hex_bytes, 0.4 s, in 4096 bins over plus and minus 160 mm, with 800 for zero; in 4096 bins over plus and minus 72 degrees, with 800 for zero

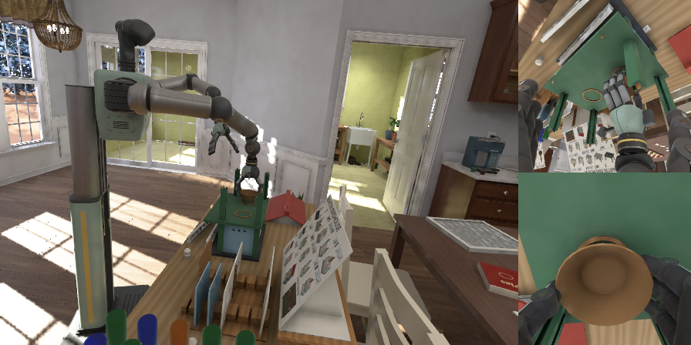R -9 489 1369, 0 100 0, -99 0 11, 79, tips 0 -51 145, 23 42 146, 0 46 147, -23 40 146. L -152 302 1459, 25 89 -37, 82 1 57, 126, tips 0 76 145, 23 -74 147, 0 -74 147, -23 -74 147. Base. Camera 709, 2 27 96, 100 -9 0

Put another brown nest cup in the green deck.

81E7F48768008008007D8800800800800800800800800800800800800800800800800800800004800800800800800800800800800800800800800800800
